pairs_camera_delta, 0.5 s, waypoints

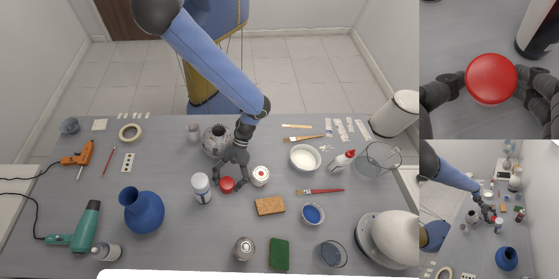R 77 188 872, -24 92 32, -91 -32 25, 57, tips 0 -40 176, 15 40 178, -15 41 178. Camera 874, -5 -53 -85

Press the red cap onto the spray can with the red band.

position x=+8 y=-21 z=-63 rotation rx=+0.0 ry=-1.0 rz=-1.9 grip=-14 thumb thumb_x=+0 thumb_y=+28 thumb_z=-8 index index_x=+0 index_y=-23 index_z=-5 middle middle_x=+0 middle_y=-24 middle_z=-5
